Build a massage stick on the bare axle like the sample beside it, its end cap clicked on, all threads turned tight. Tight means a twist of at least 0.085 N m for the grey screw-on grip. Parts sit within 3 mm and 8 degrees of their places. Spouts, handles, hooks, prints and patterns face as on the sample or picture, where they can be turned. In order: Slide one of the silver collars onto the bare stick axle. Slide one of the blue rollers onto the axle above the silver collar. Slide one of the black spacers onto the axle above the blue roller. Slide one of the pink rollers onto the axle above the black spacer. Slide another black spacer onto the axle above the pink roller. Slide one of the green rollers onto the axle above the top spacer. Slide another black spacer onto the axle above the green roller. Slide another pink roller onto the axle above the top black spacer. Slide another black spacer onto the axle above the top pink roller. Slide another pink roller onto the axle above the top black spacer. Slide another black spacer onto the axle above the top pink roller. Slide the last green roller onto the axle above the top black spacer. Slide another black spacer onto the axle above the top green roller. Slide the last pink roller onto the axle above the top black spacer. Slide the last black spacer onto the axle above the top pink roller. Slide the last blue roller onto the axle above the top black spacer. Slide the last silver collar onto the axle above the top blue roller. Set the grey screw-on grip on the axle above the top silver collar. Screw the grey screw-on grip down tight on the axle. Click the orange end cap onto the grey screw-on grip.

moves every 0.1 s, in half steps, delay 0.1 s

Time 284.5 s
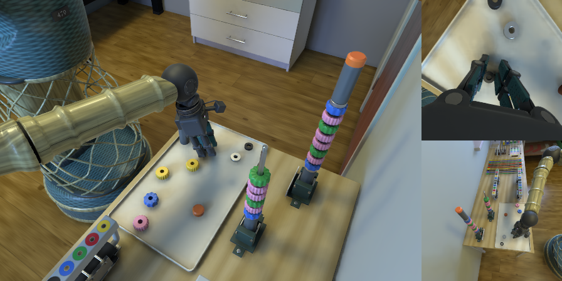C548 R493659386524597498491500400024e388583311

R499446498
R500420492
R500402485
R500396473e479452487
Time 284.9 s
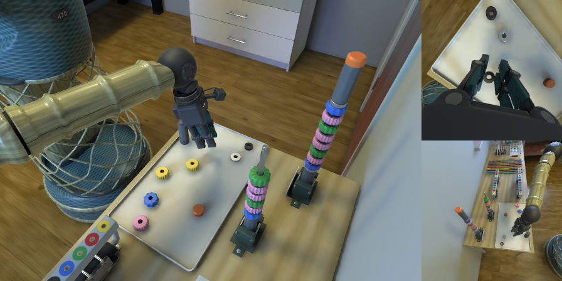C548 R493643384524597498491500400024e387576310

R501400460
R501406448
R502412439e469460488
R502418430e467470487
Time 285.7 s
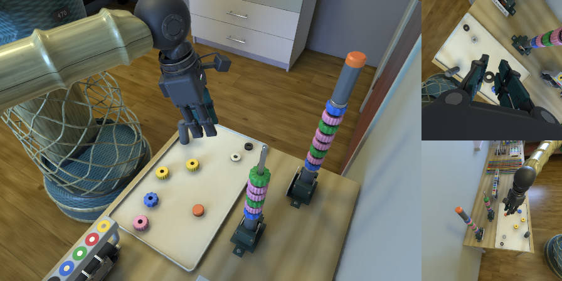C548 R494607355524597498491501400024e372560304

R508434416e480476496
R520434419e496478501
R531434424
R549436433
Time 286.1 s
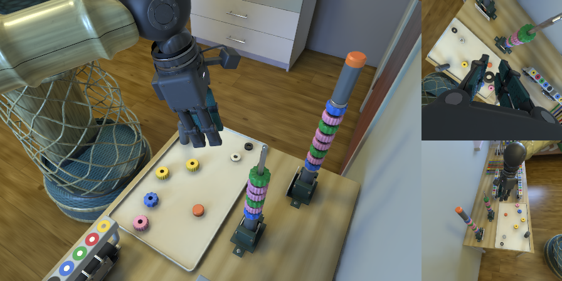C548 R498592337524597499491501400024e371555304

R562440442
R575448457
R579458470e572482531
R566470482
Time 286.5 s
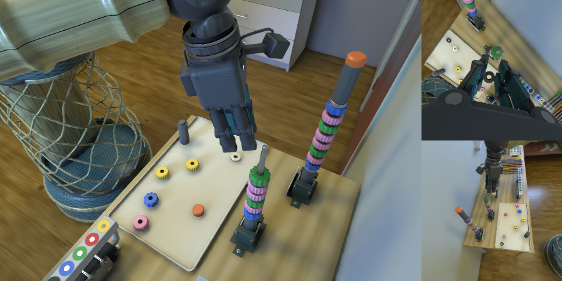C548 R513580327523597499491501400024e383550310

R546482493
R523492499
hold
R501500502
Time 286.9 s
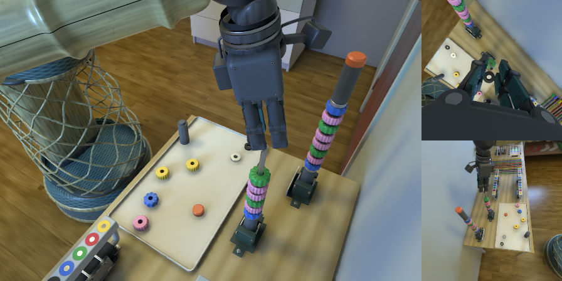C548 R519578326524597498491500400024e389548312

hold
R502500501
R514502498
R524504495
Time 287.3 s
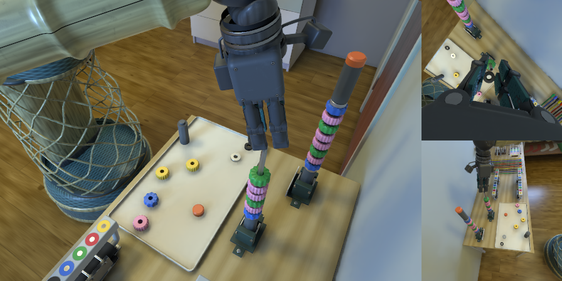C548 R520578325524597498491500400024e390548313

R520508498
R509510502
R502514499
R500518500
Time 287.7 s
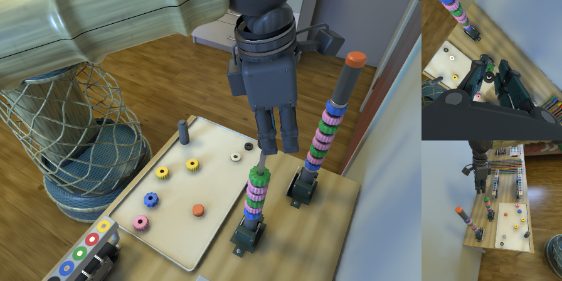C548 R523581325524597498491500400024e392549314

R501530502
R501540502
R500556500
R500566500e496536493
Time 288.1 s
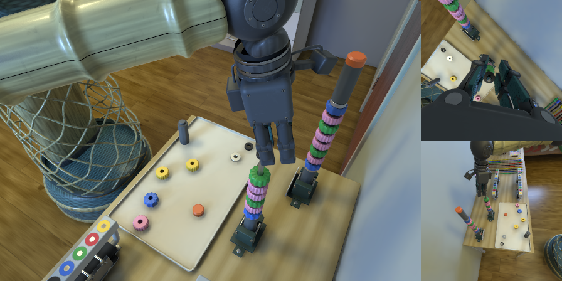C548 R523590325524597498491500400024e391553313

R500556500
R498538501500500500520
R499516502
R501504502
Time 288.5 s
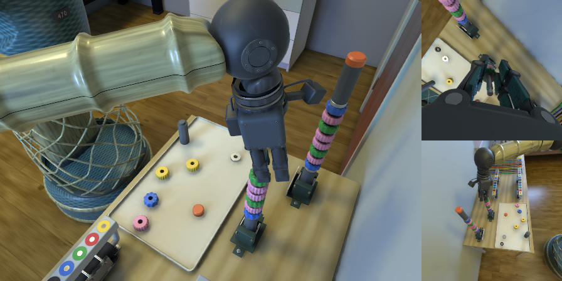C548 R523599325524597498491500400036e391558312

hold
hold
hold
R476498503
R447496505499500498500
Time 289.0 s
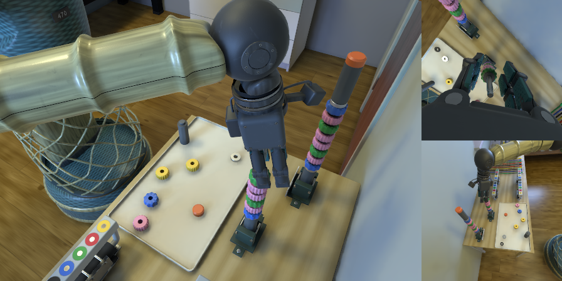C548 R523599325524597498491500400044e389557311

R416498506498506492500
R398504510498510488500e387512457
R393516513499514484500e375526458
R394528515498516480500
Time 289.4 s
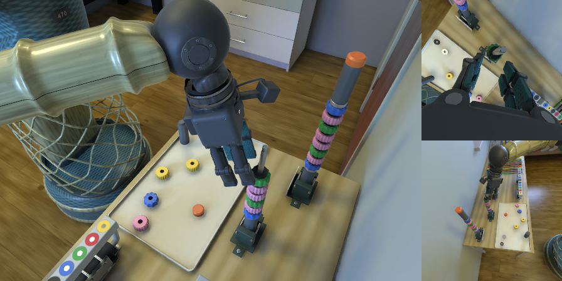C548 R504599326531595495486499401044e366560302

R399540518497518478500
R403548519495518476500
R407558517493518477500
R412564514493520477500e393536492
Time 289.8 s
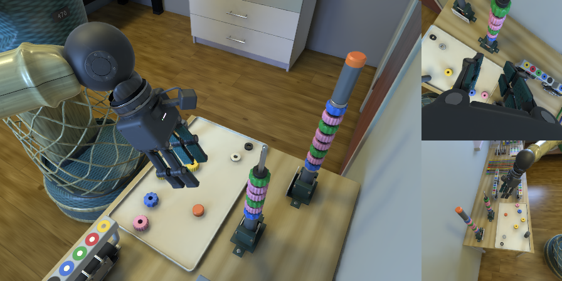C548 R482609330546588486472499404044e339566298

R421574509493520477500
R431582506491518478500
R440588501491518478500
R449592498492518480500
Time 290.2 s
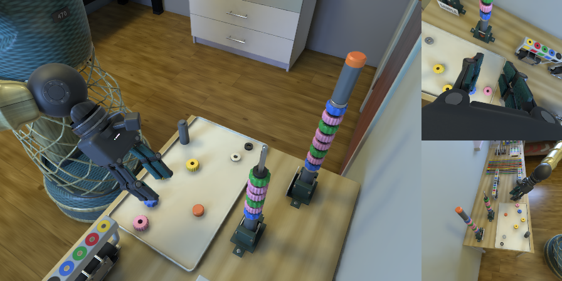C548 R465626332558577473458500409044e321574298

R459594496490516482500e464542507
R469588493489514484500e479544506
R477568494492512488500
R486544496496508493500
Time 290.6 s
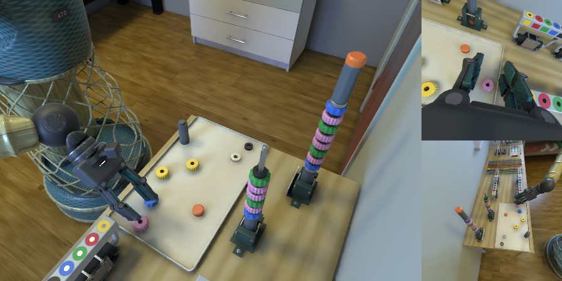C548 R457645330563567461447500415044e315582300

R495520497497504497500
R500506500
hold
hold
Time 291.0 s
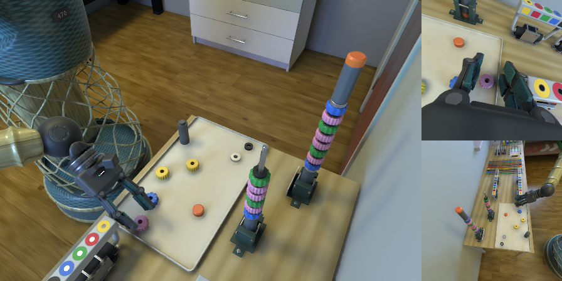C548 R455650330564564458445500417044e315583300

R502514499
R504528499
R502532499
R500524500
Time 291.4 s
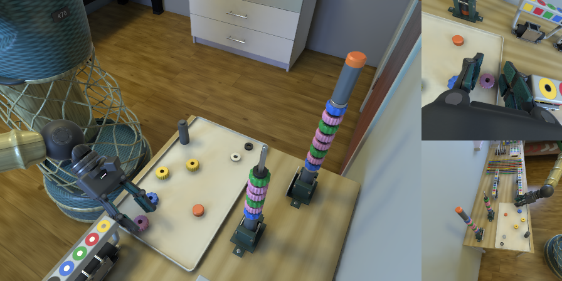C548 R456653329564564458445500417044e316585300

R498512501
hold
hold
R500500500500500500485
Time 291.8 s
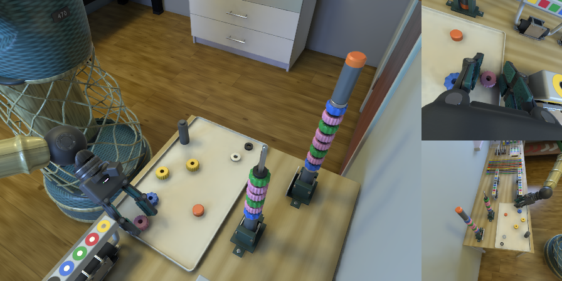C548 R456656329564564458445500416044e317585300

hold
hold
R501498502
R502494501
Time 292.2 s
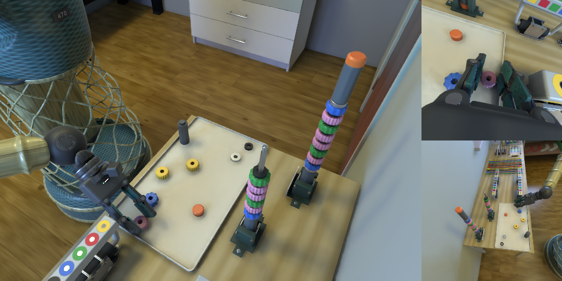C548 R456656329564564458445500416035e317585300

R504476501
R509452502500498500492
R525430501500492500500
R544416499500488500500e511478497
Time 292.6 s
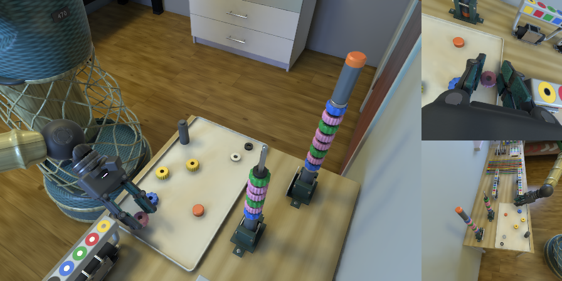C548 R458647329565564460447500415035e317582299

R556412498500486500500
R560414497500484500500
R560414497500484500500
R562416498500484500500
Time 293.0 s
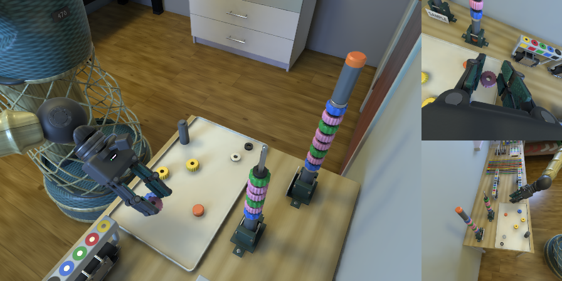C548 R471628328569565467457500410035e322576298

R565418499499482498500
R564418497499482498500e539478499
R562418498500482500500
R562418498500482500500
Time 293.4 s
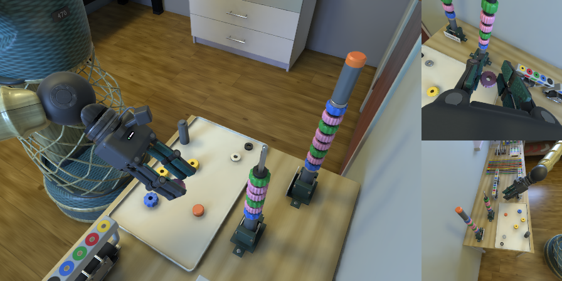C548 R485610328573565477470500405035e331570298

R564416497499484498500
R564416497499484498500e549476502
R562416498500484500500e551476503
R560420499500484500500e552470505
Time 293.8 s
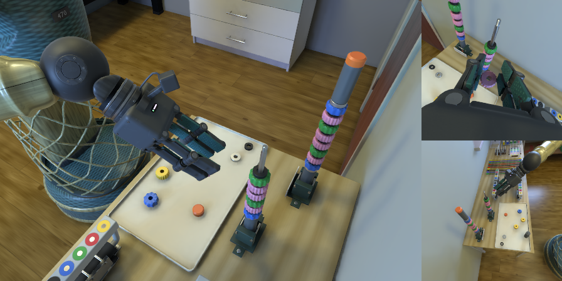C548 R499592327575565487482500402035e342564298

R558420499499486498500e550472506
R552426499499488498500
R539444499
R525464499500498500500
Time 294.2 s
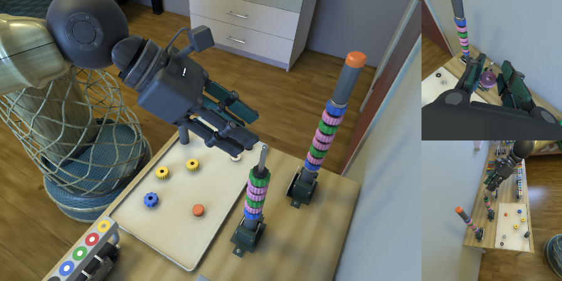C548 R510577326576564493491500400035e351558300

R513480500
hold
hold
hold
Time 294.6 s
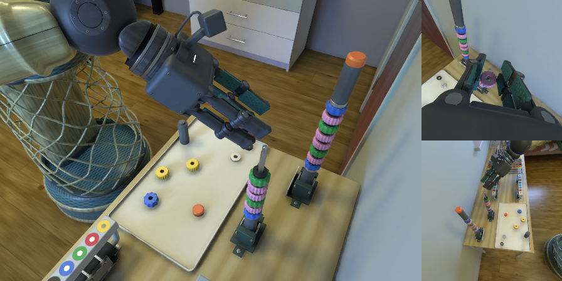C548 R512574326576564493491500400035e353557300

hold
R522500498
R542502494
R543506496
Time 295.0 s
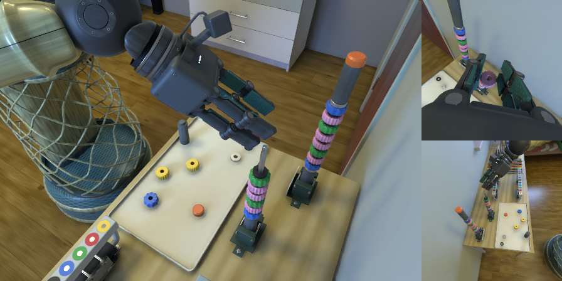C548 R516574325576564494491501400035e357557301

R529506498
R510508499
R502514499
R501524502
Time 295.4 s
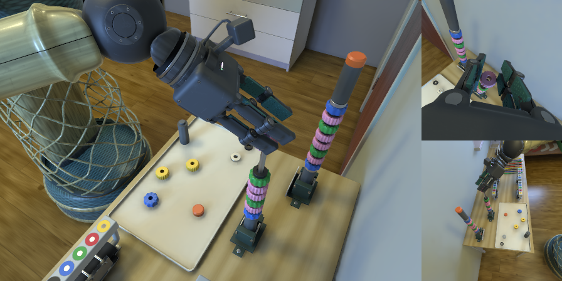C548 R520577325576564493491500400035e360557301

R501532502498502501500e502518499
R500548500498506501500
R500562500500508500500
R501556502
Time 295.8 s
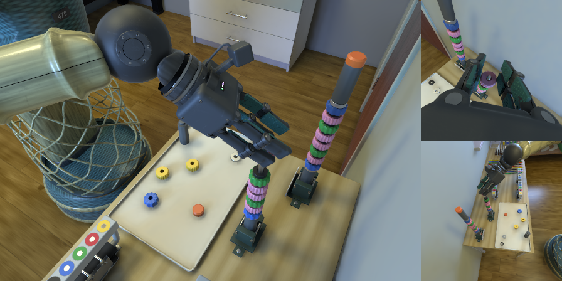C548 R520587325576564490487500401035e360561301

R501538502500504500512
R498520501500502500500
hold
hold
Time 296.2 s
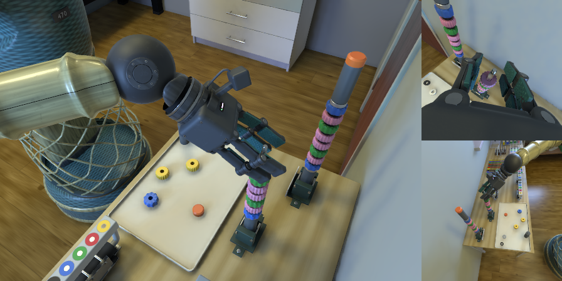C548 R520593325576564489486500401047e360563301

R501498502
hold
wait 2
R476498505
R449500511500498500492
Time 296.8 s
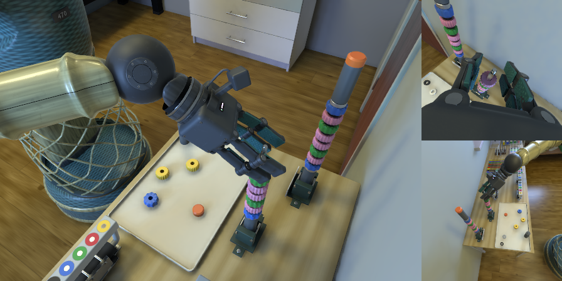C548 R520593325576564489486500401047e358563301

R431508529500492500500e436510488
R431520548500482500500e436518490
R452540569500474500500
R477554582501468502500
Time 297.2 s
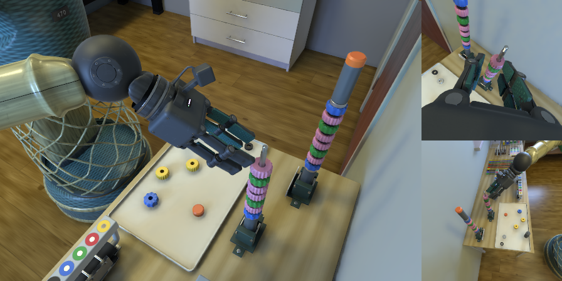C548 R506596332577564496495500400039e346566299

R495560589501466502500
R506562590500464500500
R514564588500462500500e530528503
R520564580500462500500e544530508
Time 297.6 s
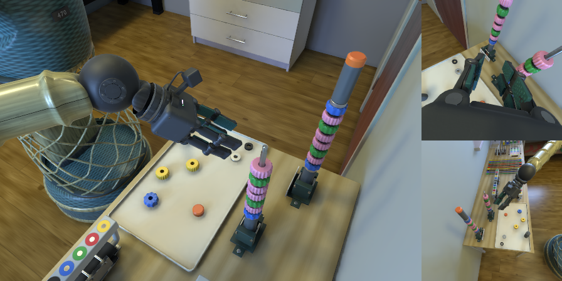C548 R505609351575564515520499402039e350571299

R525568578502464499500e548528508
R527566575502464499500e553528511
R530568572500464500500e561538515
R535570569500464500500e566546520
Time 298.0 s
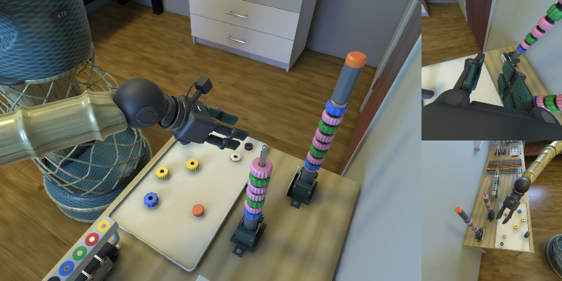C548 R510624368568564536547500412039e362577302

R537574568500464500500e568552524
R539570566500466500500e571556529
R540568563500470500500e571560533
R538564557500472500500
